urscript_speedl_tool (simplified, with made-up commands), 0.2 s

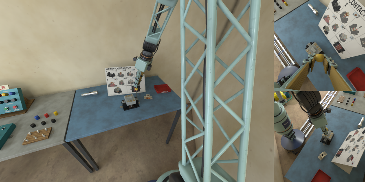R 2 483 724, -25 96 10, 49 4 87, 31. Base. Head -20 38. Camera 725, 0 61 79, 100 0 0

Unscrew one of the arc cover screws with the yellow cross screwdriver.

speedl(in_tool([0.006, 0.009, 0.001, 0.41, -0.05, -1.41]), a=5)
rq_move(255)
set_base([0.000, 0.000, 0.00])
set_head([0.00, 0.00])
